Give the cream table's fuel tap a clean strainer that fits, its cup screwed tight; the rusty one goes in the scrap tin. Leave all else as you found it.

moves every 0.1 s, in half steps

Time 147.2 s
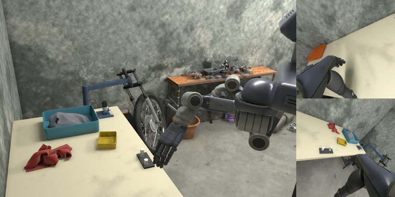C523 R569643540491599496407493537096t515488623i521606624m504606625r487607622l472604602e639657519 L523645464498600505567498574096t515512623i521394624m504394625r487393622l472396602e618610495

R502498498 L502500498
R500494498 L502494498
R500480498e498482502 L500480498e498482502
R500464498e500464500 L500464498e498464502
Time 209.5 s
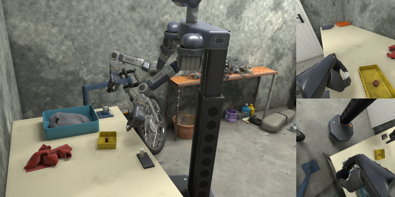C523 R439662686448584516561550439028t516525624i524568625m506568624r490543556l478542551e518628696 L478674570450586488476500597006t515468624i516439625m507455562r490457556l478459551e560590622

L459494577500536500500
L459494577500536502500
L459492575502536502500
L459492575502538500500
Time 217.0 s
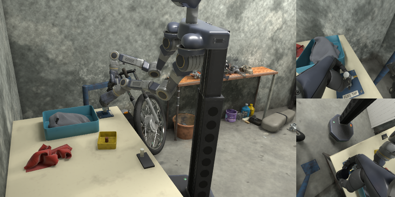C523 R439663686448584516561550439028t516525624i524568625m506568624r490543556l478542551e518629696 L433679655478586547590500543006t515467623i516438625m507455563r489457556l478459551e531628594

Lt501490497i502511496e479510475
Lt500496499i501505499
Lt500501500i500499500
Lt499502500i499498500
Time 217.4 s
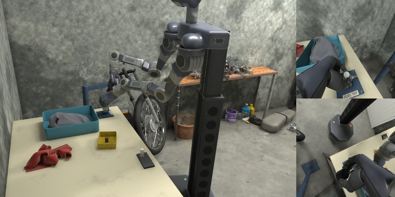C523 R439662686448584516561550439028t516525624i524568625m506568624r490543556l478542551e518629696 L433679654478586547590500543007t515468624i516437625m507455563r489457556l478459551e529629591

Lt499503500i499497500
Lt500504500i500497500
L502496496t500507500i500492500m500500502r500501504l501501503
L504476490t500507500i499492500m500500506
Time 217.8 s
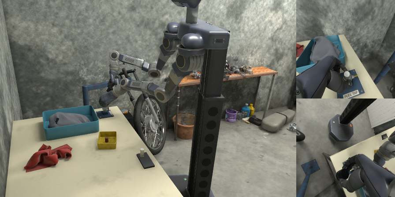C523 R439663686448584516561550439028t516525624i524568625m506568624r490543556l478542551e518629696 L433679654478586546590500543016t515474624i515431625m507455564r490458558l478459553e529629591

L509452482i499494500r501503504l501502504
R501496484498500494500 L521446471i500499500m499500506r500501505l500501504
R495494468494502486500 L535454461t500501501m499501505r500501505
R490494454491502476500 L554468452500506500500m500501504r500500504l500500503
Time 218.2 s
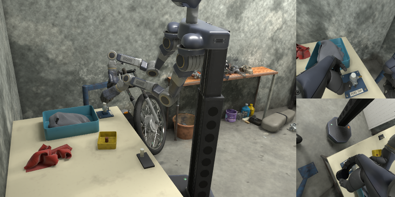C523 R438662682455588514564543437028t516525624i524568625m506568624r490543556l478542551e514627696 L439668647478586547590500543021t514478624i515428625m506456572r490460564l478461557e536634587

R486494443489502470500 L568484440500512500500m500500502
R486494438489502468500 L578494433500514500500m500500501r500500502l501500502
R486494438489500468500 L582496431500514500500m500500501r500500501
R486496439489498468500 L584498431500514500500
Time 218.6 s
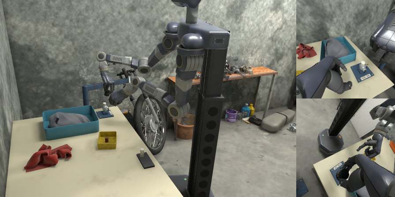C523 R435662668479598506572520434028t516525624i524568625m506568624r490543556l478542551e499620691 L456667632483586549594500533021t514478625i515428625m506457574r490460566l479461559e548644569

R486496439491498468500 L584498433500516500500
R488498442493498472500 L580498435500516500500
R490504448493498478500 L578498437500514500500
R493514464494500486500t503526492m499489496 L564498448500512498500
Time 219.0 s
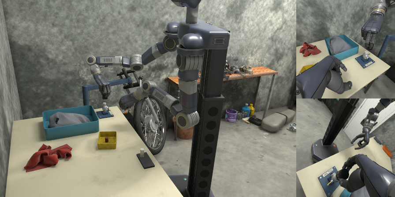C523 R433663656499600500575501434028t516525624i524568625m506568624r490543556l478542551e486613682 L473666618488586550597501523021t514478625i515428625m506457574r490460566l479461559e556646545

R499526480498500496500 L547498464500508498500
R502522492 L527500481500504500500
R502508498
hold
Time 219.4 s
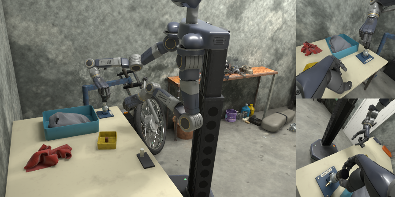C523 R433666654500600500575500434028t516525624i524568625m505568624r490543556l478542551e484612679 L478666615490586551598500520021t514478625i515428625m506457574r490460566l479461559e559645536

hold
hold
hold
R504518500
R504534500
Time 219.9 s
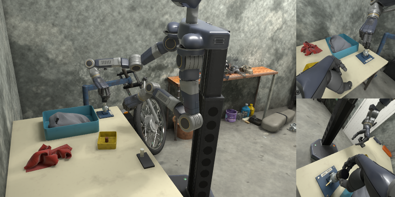C523 R433668654500600500575500434028t516525624i524568625m505568624r490543556l478542551e484613678 L478666615490586551598500520021t514478625i515428625m506457574r490460566l479461559e559645536

R502534498 L502500498
R500524498
R502518498
R504514500
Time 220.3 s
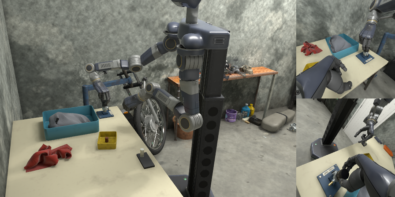C523 R433674654500600500575500434028t516525624i524568625m505568624r490543556l478542551e484613677 L478666615490586551598500520021t514478625i515428625m506457574r490460566l479461559e559645536

hold
R504504498
R504504498
hold
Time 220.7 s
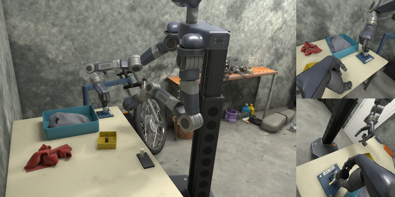C523 R432675655499600500575500434027t516525624i524568625m505567624r490543556l478542551e484613676 L478666615490586551598500520021t514478625i515428625m506457574r490460566l479461559e559645536

R504504498500502498500
R504504498500516498500
R504504498500534500500
R504504498500550500500t502527491m500491497e537532527
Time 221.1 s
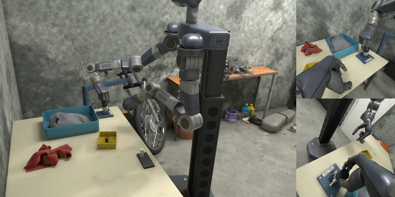C523 R432675655500600500566500425027t515525624i524568625m505567624r490543556l478542551e486615678 L478667615490586551598500520021t514478625i515428625m506457574r490460566l479461559e559645536

R504504498500564500500
R506504498500580500500
R504504498500592500500
R504504498500598500500
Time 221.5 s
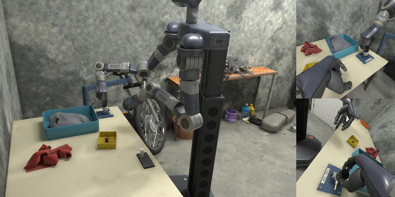C523 R433675655500600500515500401027t514525624i524567625m505567624r490543556l478542551e500627683 L478666615490586551598500520021t514478625i515428625m506457574r490460566l479461559e559645536

R504504496500600500500
R504504496500602500500
R504504496500602500500
R502504498500600500500t506527491
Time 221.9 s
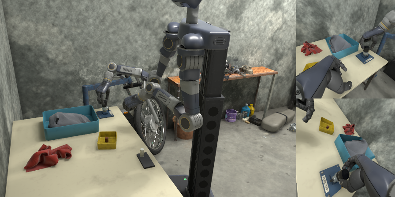C523 R433675655500600501450500413027t513525624i524567625m505567624r490543556l478542551e520640676 L478666615490586551598500520021t514478625i515428625m506457574r490460566l479461559e559645536

R502504498500600500500
R502504496500600500500
R504504496500600500500
R504504498500598500500
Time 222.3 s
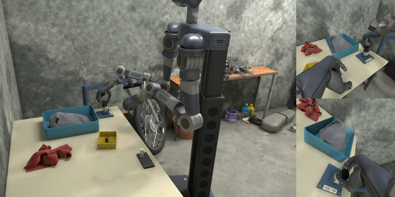C523 R433675655500600500402500480027t514525624i524568625m505568624r490543556l478542551e532645664 L478666615490586551598500520021t514478625i515428625m506457574r490460566l479461559e559645536

R504504498500596500500
R502504496500596500500e484496499
R502504496500596500500
R502504498500596500500
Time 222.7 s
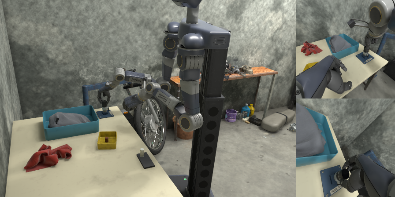C523 R433675655500600500409500542027t514526624i524568625m505568624r490543556l478542551e529645663 L478666615490586551598500520021t514478625i515428625m506457574r490460566l479461559e559645536

R502504498500598500500
R502504498500600500500
R502504498500602500500
R502504500500602498500
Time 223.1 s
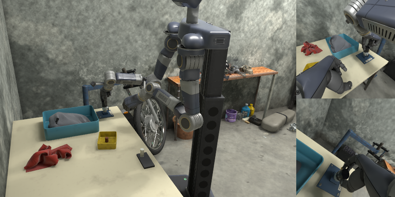C523 R433675654499600500471500596027t514526624i524568625m505568624r490543556l478542551e512640660 L478666615490586551598500520021t514478625i515428625m506457574r490460566l479461559e559645536

R502504500500598498500
R504504498500582500500
R504504498498562500500
R502502500498552500500
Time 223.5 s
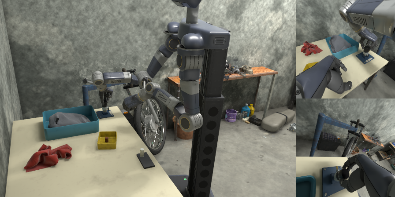C523 R433675654500600500531500595027t515526624i524568625m505568624r490543556l478542551e498632652 L478666615490586551598500520021t514478625i515428625m506457574r490460566l479461559e559645536

R502502500500548500500e471476459
R502502500500552500500e474472439
R504504500500560500500e466462443
R504504498500548500500
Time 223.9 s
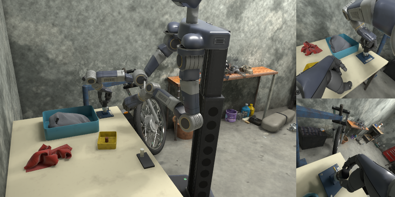C523 R432675654500600500566500575027t515526624i524568625m505568624r490543556l478542551e491625642 L478666615490586551598500520021t514478625i515428625m506457574r490460566l479461559e559645536

R504504498498522500500
hold
hold
Rt504525492
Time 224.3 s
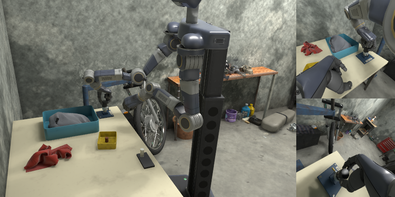C523 R433675654500600500573500568027t516526624i524569625m505568624r490543556l478542551e490624641 L478666615490586551598500520021t514478625i515428625m506457574r490460566l479461559e559645536

R504502500t501512497i499493498m500495498e500498488
R504500500500498500500t499500500i500500501m500500501e503498484
R504498500t500499500i500502500m500502500
R504500500500494500500t500498500i500503500m500503500
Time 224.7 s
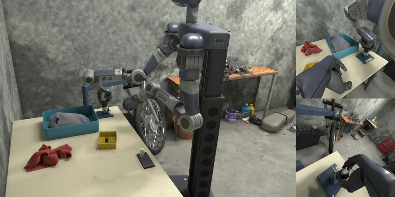C523 R433675654500600500572500569031t516523624i524570625m505569625r490543556l478542551e490624639 L478666615490586551598500520021t514478625i515428625m506457574r490460566l479461559e559645536

R502500500500470500500t500497500i500504500m500504500
R502498500500444500500t499494499i500506500m500506500r500499502l500499502
R504498500500422500500t499494500i500503500m501504501r501497504l500499503
R502498500500406500500t499497500i500502500m501503500r500498506l501498506
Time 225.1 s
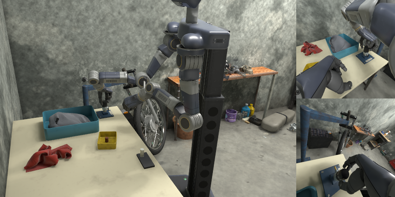C523 R433675654500600500540500592042t515518624i524575625m505574625r490541558l478541552e499631641 L478666615490586551598500520021t514478625i515428625m506457574r490460566l479461559e559645536

R502500500500400500500r500499503l501499504
R502500500500400500500m500501500r500500502l500500502
R502500500500398500500r500500502l500500502
R502498500500398502500r500499503
